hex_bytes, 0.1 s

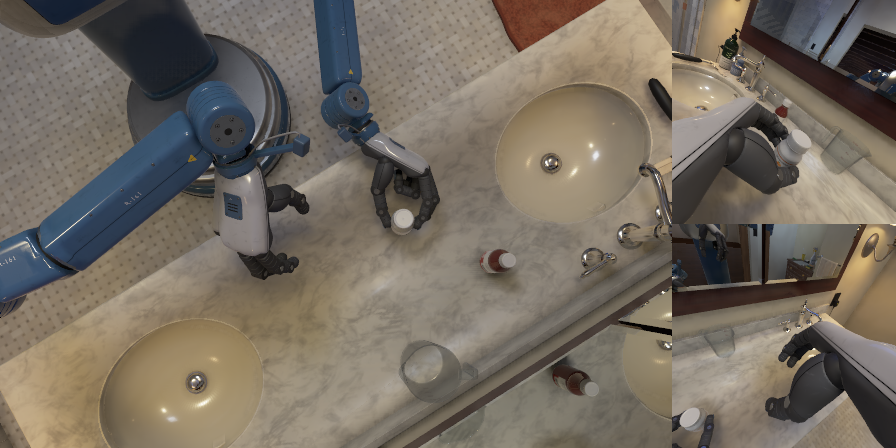R -77 914 69, 41 91 -8, -29 5 -96, 75, tips 21 18 177, 34 115 178, 8 115 178, -14 57 93, -30 56 85. L 148 1136 118, 3 40 -91, -100 8 0, 43, tips 21 -33 176, 33 -96 178, 8 -98 177, -14 -58 84, -30 -58 76. Camera 1247, 0 100 9, 100 0 0

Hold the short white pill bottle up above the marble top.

8317858967FA7CA7D672A80080080080080080080080080080080080080080080087B8FB7EF8A683584FCB18008008008008008008008008008017FC7F47F97F87EB
